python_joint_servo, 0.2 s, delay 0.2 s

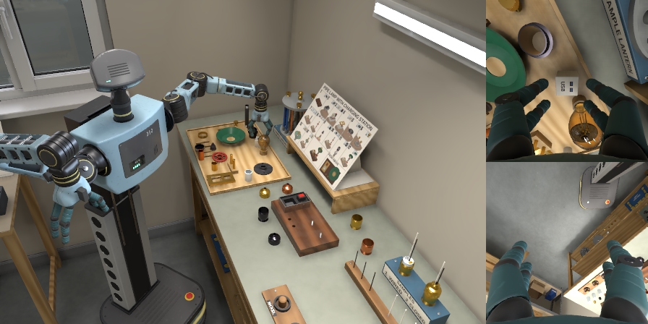R joints 37 135 -9 116 -42 101 102, 270 -388 425, 0 0 -100, 0 100 0, 112, tips 19 -66 131, 19 66 131, -19 66 131, -19 -66 131. L joints 100 115 -111 79 -92 78 -17, 207 690 84, 0 0 -100, 95 31 0, 53, tips 19 35 131, 19 -34 131, -19 -34 131, -19 34 131. Torso joints 768. Base. Camera 1021 -824 1175, -41 69 -59, 86 52 0
right.servo_j([0.642, 2.354, -0.166, 2.029, -0.735, 1.768, 1.785])
right.gripper.move(0.112)
right.move_thumb(0.019, -0.066, 0.131)
right.move_index(0.019, 0.066, 0.131)
right.move_middle(-0.019, 0.066, 0.131)
right.move_ring(-0.019, -0.066, 0.131)
left.servo_j([1.741, 2.007, -1.931, 1.376, -1.603, 1.359, -0.299])
left.gripper.move(0.053)
left.move_thumb(0.019, 0.035, 0.131)
left.move_index(0.019, -0.034, 0.131)
left.move_middle(-0.019, -0.034, 0.131)
left.move_ring(-0.019, 0.034, 0.131)
torso.move(0.768)
base.move(0.000, 0.000, 0.000)

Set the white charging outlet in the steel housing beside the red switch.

left.servo_j([1.741, 1.979, -2.024, 1.344, -1.571, 1.271, -0.295])
left.gripper.move(0.054)
left.move_index(0.019, -0.035, 0.131)
left.move_ring(-0.019, 0.035, 0.131)
base.move(0.000, 0.000, -0.001)
